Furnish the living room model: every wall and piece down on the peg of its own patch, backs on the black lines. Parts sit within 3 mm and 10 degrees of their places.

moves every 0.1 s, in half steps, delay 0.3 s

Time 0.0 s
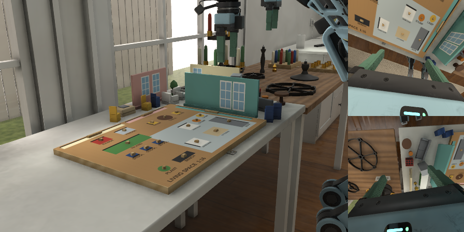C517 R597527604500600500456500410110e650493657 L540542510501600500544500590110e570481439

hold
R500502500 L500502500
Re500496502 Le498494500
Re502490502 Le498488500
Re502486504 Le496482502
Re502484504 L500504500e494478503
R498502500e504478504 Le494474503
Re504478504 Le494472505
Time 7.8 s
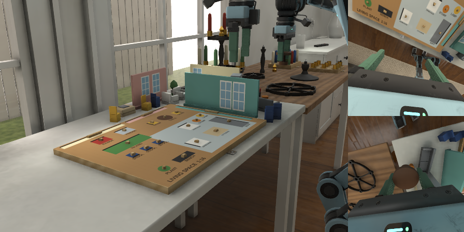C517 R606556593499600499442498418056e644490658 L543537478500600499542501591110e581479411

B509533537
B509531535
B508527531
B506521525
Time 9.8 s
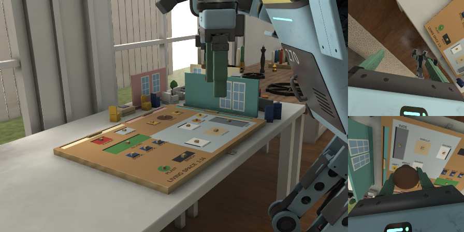C517 R528556529500600499481499402056e537490606 L517538398501600500501500600110e581479354

hold
hold
hold
R486506505500504500500
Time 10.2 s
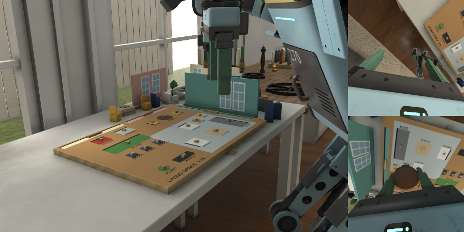C517 R530556530499600499481499402056e538490606 L519537399501600499502501600110e581479354

R471516511500510500500
R454530521500516500500
R440540526500518500500
R430550529500522500500
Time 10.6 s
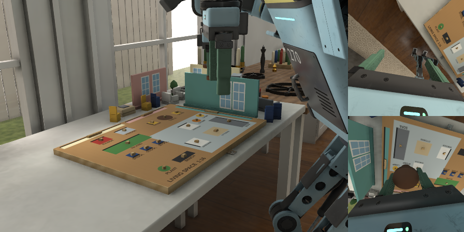C517 R528556530499600499480499402056e537491606 L519537399500600499502501600110e581479354

R426556529500524500500e496526502
R427558531500522502500
R427558531500522502500
R428562529500522500500
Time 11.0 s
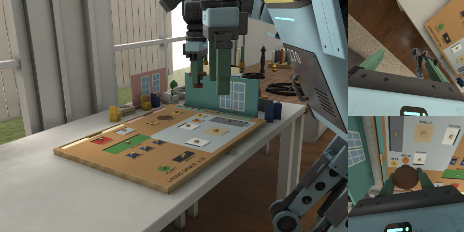C517 R516564535500600499467499406056e537497608 L519537399500600499502501600110e581479354

R432562527502522500500
R442556524502518502500
R455546516500514502500
R471532511498510502500
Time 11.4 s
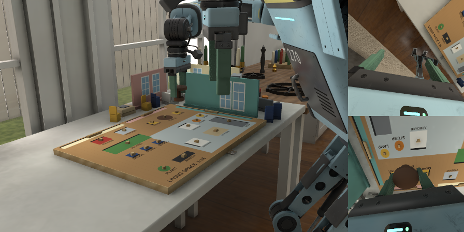C517 R501577542500600499451500413056e536503608 L519537399500600499502501600110e581479354

R482518506
R492508503500502500500
hold
hold
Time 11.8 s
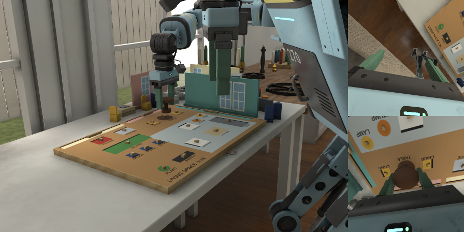C517 R491588546500600500442500419056e533509605 L519537399501600499502501600110e581479354

hold
hold
R500502502502500500500
R500504504502500502500
R502508502502500502500
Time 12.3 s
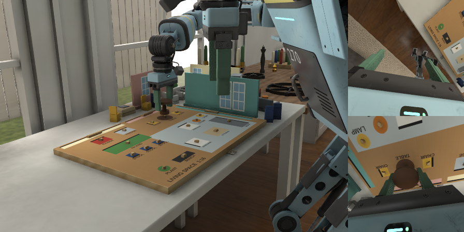C517 R490589546500600500441500419056e533510605 L519537399501600499502501600110e581479354

R502510500
R500512500
R500514502
R500512500e498498496
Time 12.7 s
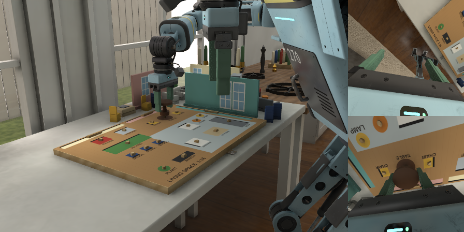C517 R490590547499600501441501419056e533510605 L519537399501600499502501600110e581479354

R500508500
hold
hold
R500500500
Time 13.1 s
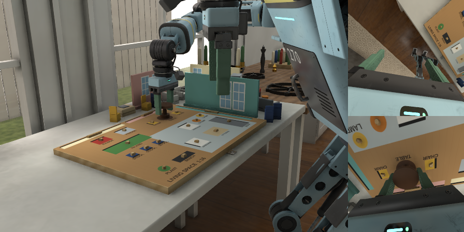C517 R490592547499600501441501419056e533511604 L519537399500600499502501600110e581479354

hold
R500500500500500500516
hold
hold
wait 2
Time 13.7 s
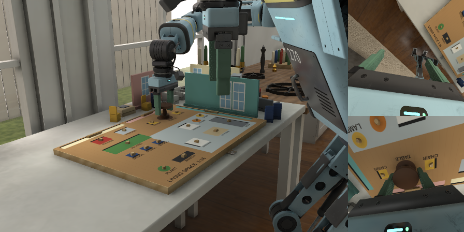C517 R490592547499600501441501419066e533510604 L519537399501600499502501600110e581479354

hold
R500484502
R500464504
R501440508
R502428518500502500500
R505444548500504500500
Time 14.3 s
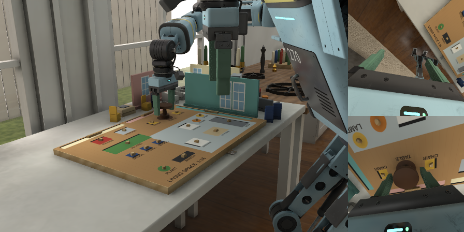C517 R490591547499600501441501419072e533510604 L519537399501600499502501600110e581479354

R506472580500506498494
R507496598500508498500
R508506602498508500500e555502551
R508512602500508500500
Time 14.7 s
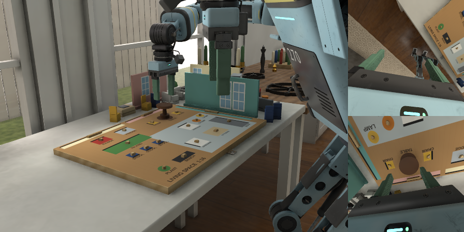C517 R490579552499600501440500420072e537504610 L519537399500600499501501600110e581479354

R508510600500508500500
R508512600500508500500
R508512602500510500500
R508512602500510500500
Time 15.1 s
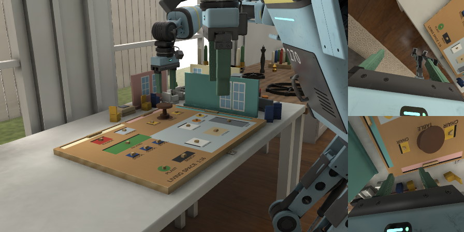C517 R492579573499600501435500424066e549505621 L519537399501600499502501600110e581479354

R507512598500508500500e538504520
R506516582500506500500
R504520564500506500500
R504522544
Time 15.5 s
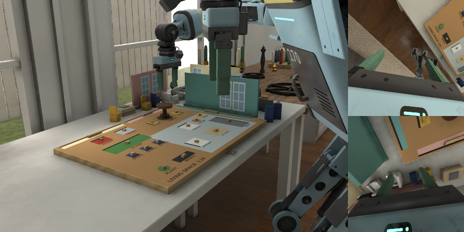C517 R494581595500600500430500428066e561508629 L519537399500600499502501600110e581479354

R500512524
R501506510
hold
hold
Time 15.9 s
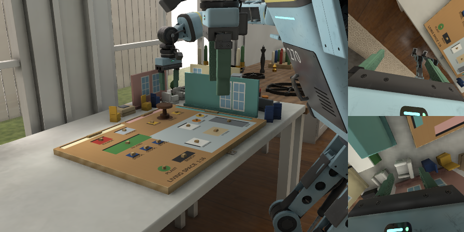C517 R495585610500600500427500431066e566509631 L519537399501600499502501600110e581479354

hold
R500510498500502498500
R500524498
R500540498
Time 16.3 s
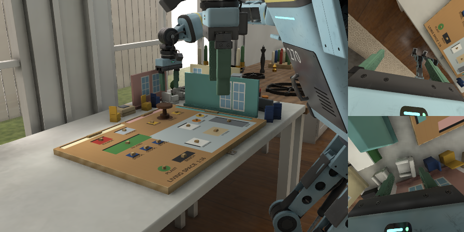C517 R495586611500600500427500431066e566509631 L519537399501600499502501600110e581479354

R500548500
R500548500
R500540500
R500528498
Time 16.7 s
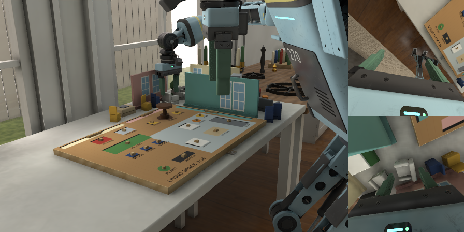C517 R495592611501600500427501432066e564511631 L519537399501600499502501600110e581479354

R500518500
hold
hold
R500500500500502500479
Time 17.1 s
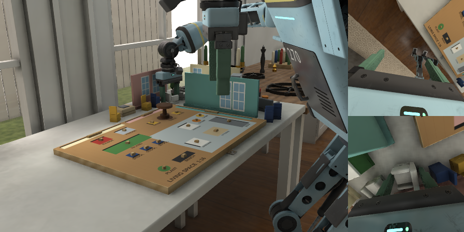C517 R495600611501600500427501432066e562514630 L519537399501600499502501600110e581479354

hold
hold
hold
hold
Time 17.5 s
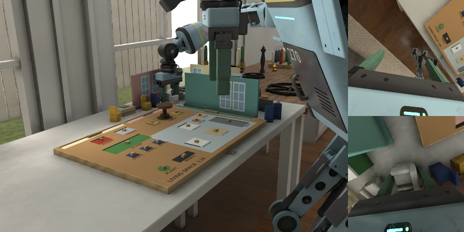C517 R495601611501600500426501432056e562514629 L519537399501600499502501600110e581479354

hold
R502484496500498500490
R501464492
R501438488e513476507
R504420482e513470507
R507414467
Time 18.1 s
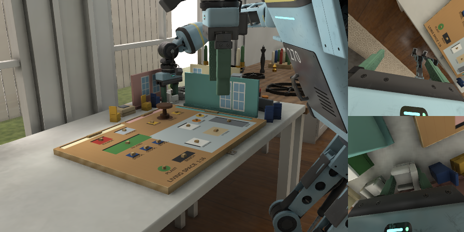C517 R495600610501600500427501432051e563514630 L519537399501600499502501600110e581479354

R508420453502498500500
R511450431500496500500
R513482408500496498500
R515502400500496498500
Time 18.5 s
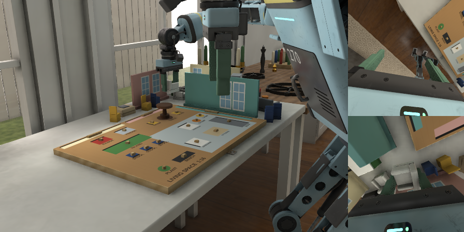C517 R496584606500600500427500432051e565508631 L519537399501600499502501600110e581479354

R514504396500496500500e460488478
R516506398498496500500
R516506398498494500500
R516508398
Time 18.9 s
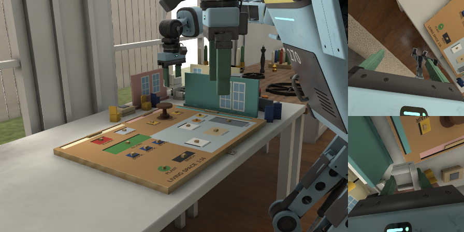C517 R498578588501600501429501430051e561507629 L519537399501600499501501600110e581479354

R514502398500496500500e444494459
R515504400500496500500e441492451
R514504398500494500500e441492445
R514504398498494500500
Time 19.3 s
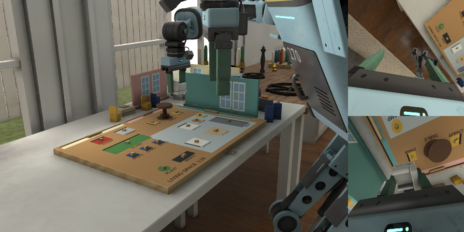C517 R502579566500600500431501427051e551505622 L519537399501600499502501600110e581478354

R517512400
R515516400500496500500
R515518400500494500500
R515520400e450510420
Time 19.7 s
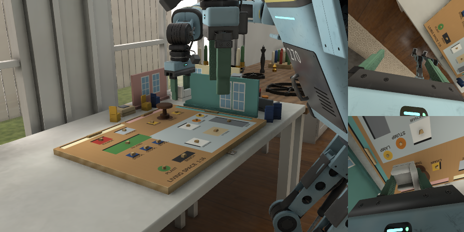C517 R505580544500600501434501425051e538504610 L519537399500600499501501600110e581479354

R515520402498496500500e456508416
R515520400498496500500
R515520400498496500500
R517522402500496500500
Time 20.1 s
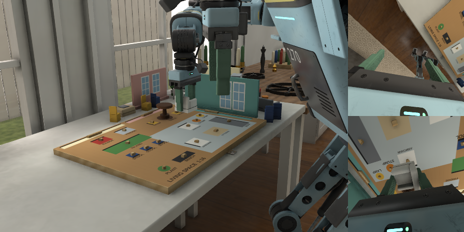C517 R508584523501600501436501423051e526507594 L519537399501600499502501600110e581479354

R515520404500494502500
R512518416
R510516433498498500500
R506512455498498500500
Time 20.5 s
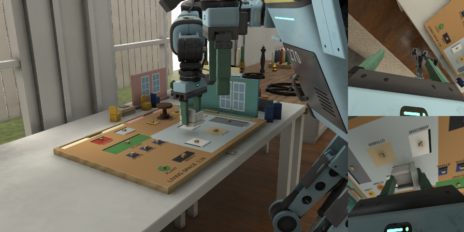C517 R512588501501600500438501421051e519511574 L519537399501600499502501600110e581479354

R503508474
hold
R502500498
hold
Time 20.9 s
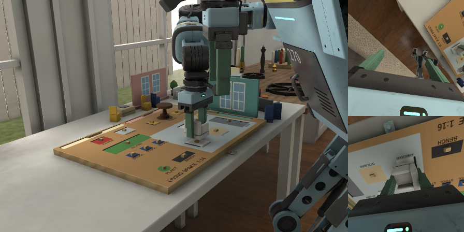C517 R514592486500600500440500420051e517514560 L519537399501600499502501600110e581479354

hold
R498502500
R498504502
R498508502
R498510500
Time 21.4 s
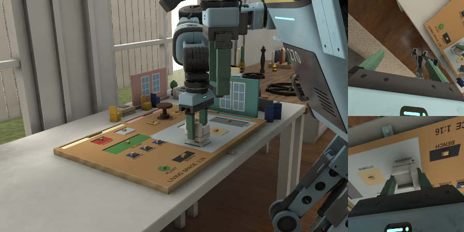C517 R514592485500600500441500420051e517515558 L519537399501600499502501600110e581479354

R500512500e499500494
R500512500
R500510500
R500508500
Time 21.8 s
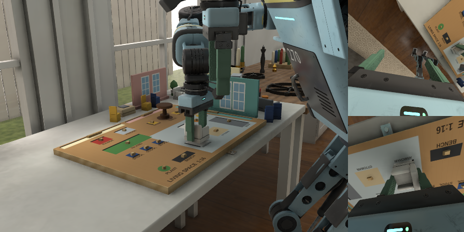C517 R514594485500600500441500420051e517516558 L519537399501600499502501600110e581479354

hold
hold
R500502500500500500515
hold
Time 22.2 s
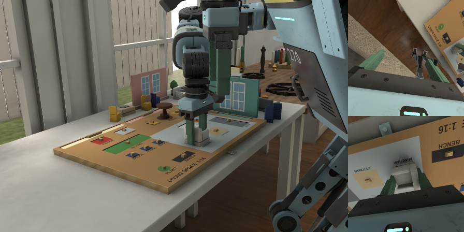C517 R514596485500600500441500419051e517516558 L519537399501600499502501600110e581479354

hold
hold
hold
hold
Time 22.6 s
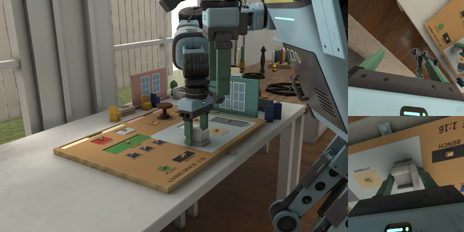C517 R514596485500600500441500419066e517516558 L519537399501600499502501600110e581479354

R500482502
R500462502
R500434502
R501414506
R504406520
R506412538
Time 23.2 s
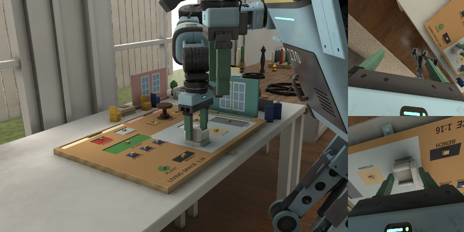C517 R514591485500600500441500420066e517514559 L519537399501600499502501600110e581479354

R510438567
R515468595e523470592
R518484609502500498500
R518486609
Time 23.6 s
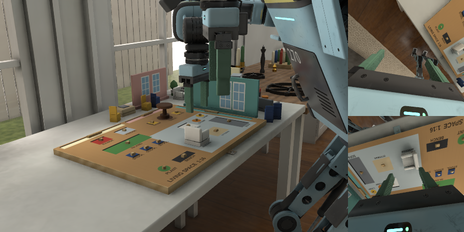C517 R515572491500600499441499420066e518504565 L519537399501600499502501600110e581479354

R518490609
R516488609
R518488609
R518488609e574498599
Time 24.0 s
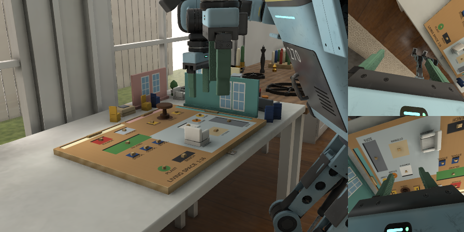C517 R519568514500600500441500420066e524499586 L519537399501600499502501600110e581478354

R518486609e583494592
R518486607500502500500
R516486607
R518488609
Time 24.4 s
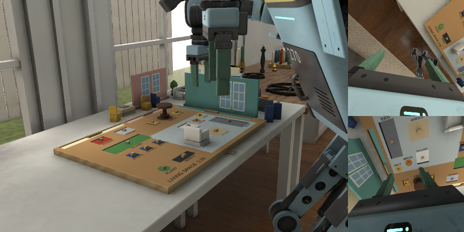C517 R523565538501600500441500420066e538499609 L519538399501600499502501600110e581479354

R516486609502500500500
R518486607
R518488607
R516488609
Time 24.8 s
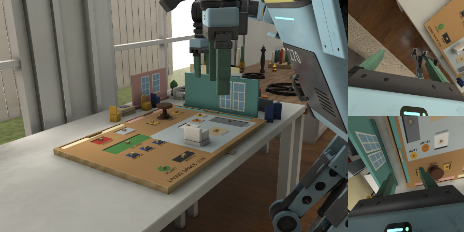C517 R526562561500600499440500420066e559502627 L519537399500600499502501600110e581479354

R516486609
R518490607
R516512599
R512540585e566524500
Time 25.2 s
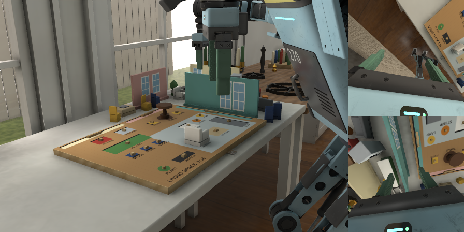C517 R530559584500600500440500420066e583507637 L519537399501600499502501600110e581479354

R508572560e544522498
R503592534500502502500e524514498
R502588520e512508497
R503572514
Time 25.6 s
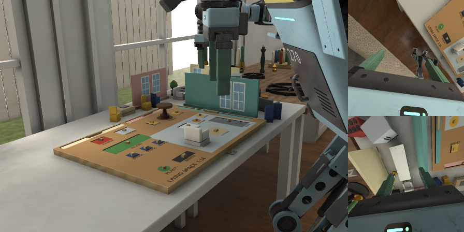C517 R533564604501600500440500420066e600512639 L519537399501600499502501600110e581479354

R501550510
R501530506
R500512502
hold
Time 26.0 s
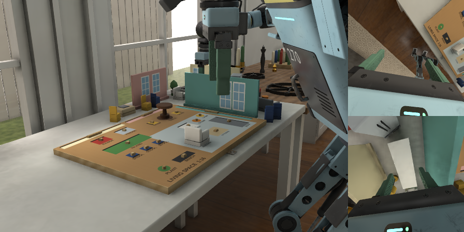C517 R534582609500600500439500420066e604515638 L519537399500600499501501600110e581479354

hold
R500500500
R500502500
R500510500
R500518498
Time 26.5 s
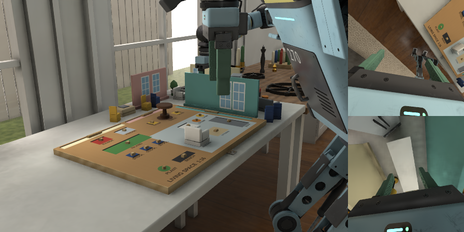C517 R534584609500600500439500420066e604515638 L519537399501600499502501600110e581479354

R500530498
R498540500
R500544500
R500544500
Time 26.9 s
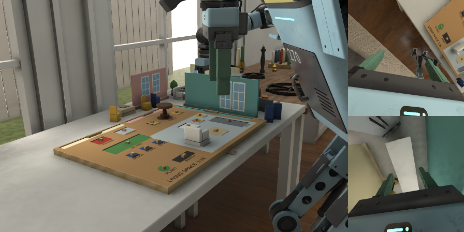C517 R534587609500600500439500421066e603515639 L519537399501600499502501600110e581479354

R500538500
R500532500
R498522500
R500514500
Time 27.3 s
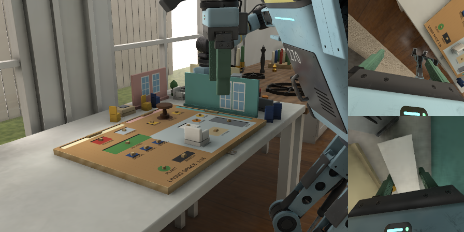C517 R534596609500600500439500420066e600514639 L519537399501600499502501600110e581479354

hold
hold
R500500500500500498481
hold
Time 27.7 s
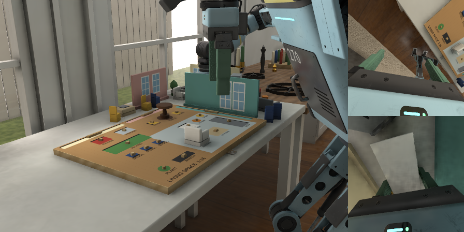C517 R534601609500600500439500420066e598514639 L519537399501600499502501600110e581479354

hold
hold
hold
hold
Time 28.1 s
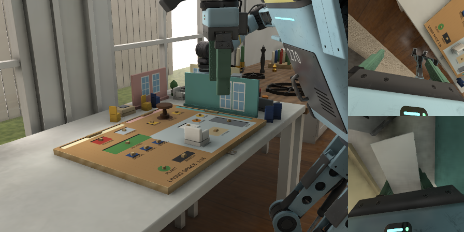C517 R534601609501600500439501420054e597514639 L519537399501600499502501600110e581479354

R500482498500500500490
R500462496
R497434494500502500500
R495410492
R493396489502504500500
R493392487502506500500
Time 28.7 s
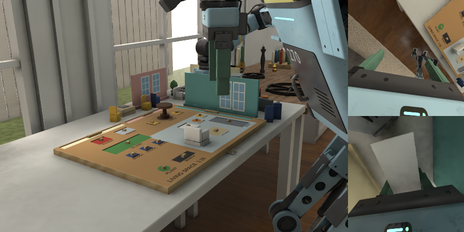C517 R534597609501600500439500420054e599514639 L519537399501600499502501600110e581479354

R490392483500506500500
R486396475500508500500
R474422454500516500500
R459454432500526500500
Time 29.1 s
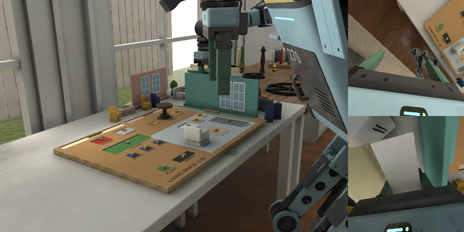C517 R533576606500600501437501422054e602513639 L519537399501600499501501600110e581479354

R450486414500532500500e402470487 Le500500500
R445506407500534500500e396466480
R445514405500534500500e393468470
R447520405498534500500e394476462
